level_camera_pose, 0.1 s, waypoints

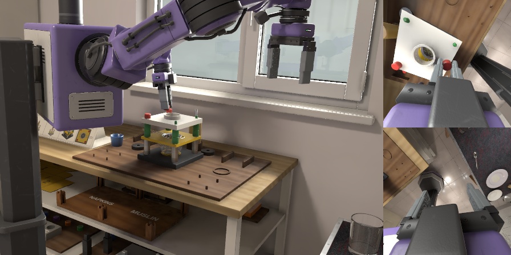R 236 96 936, 0 100 0, 54 0 -84, 94. L -81 274 1414, 15 99 -6, -33 -1 -94, 23. Base. Camera 515, 1 24 97, 100 -4 0
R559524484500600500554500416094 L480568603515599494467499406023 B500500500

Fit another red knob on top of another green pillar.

L489568596515599492455500411000 B500500501
